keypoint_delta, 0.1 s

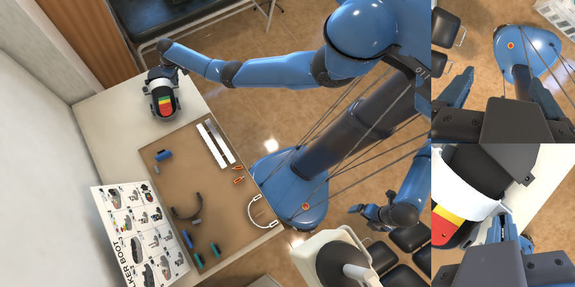R -209 1021 698, 0 100 0, 38 0 92, 8. L 572 1017 50, 0 100 0, -78 0 63, 94. Base. Camera 1121, -1 94 34, 100 1 0

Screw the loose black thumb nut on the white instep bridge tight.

R501500500513500493485500506 L500500500 B500500500
